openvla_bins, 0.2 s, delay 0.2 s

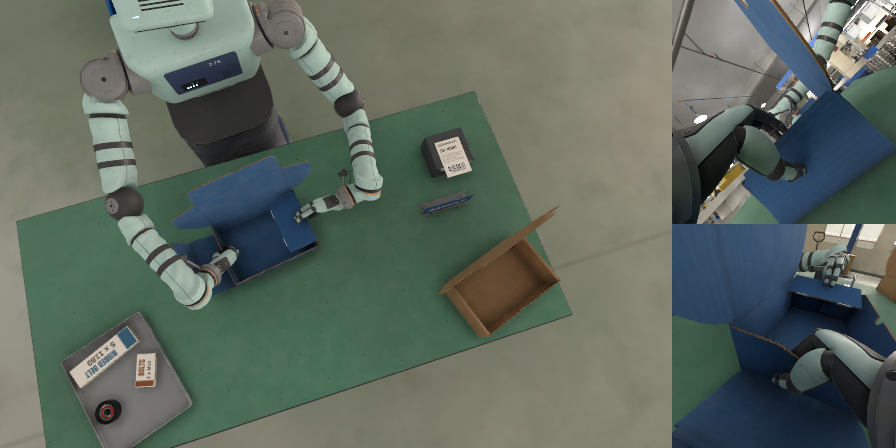R -324 71 1250, -28 -29 91, 91 -38 15, 0, tips 9 31 104, 14 41 105, 2 42 104. L -89 -19 1226, -65 49 59, 61 -13 78, 45, tips 13 -11 104, 18 -68 105, 3 -68 105. Base. Camera 1259, 0 -25 -97

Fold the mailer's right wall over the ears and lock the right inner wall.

128 128 128 128 128 128 1 128 128 128 128 128 128 128 128 128 127 130 135 127 128 126 139 128 128 128 128 128 128 129 128 128 128 128 128
